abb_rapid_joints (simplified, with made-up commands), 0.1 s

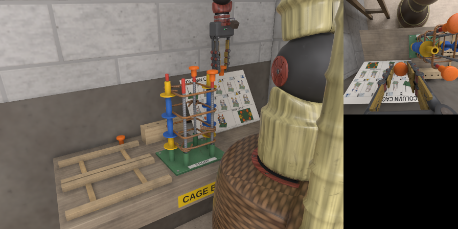R joints 49 13 24 84 0 59 -23, 425 -450 349, 0 -1 -100, 42 91 -1, 39. Torso joints 224. Base. Camera -25 481 518, 58 -74 -35, -80 -60 -5
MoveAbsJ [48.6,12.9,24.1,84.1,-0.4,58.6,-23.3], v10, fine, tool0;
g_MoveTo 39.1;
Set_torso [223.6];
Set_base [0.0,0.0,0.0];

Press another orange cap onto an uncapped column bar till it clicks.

MoveAbsJ [44.1,9.6,21.9,84.4,0.0,64.2,-19.0], v400, fine, tool0;
g_MoveTo 0.6;
Set_base [0.0,-0.2,0.0];
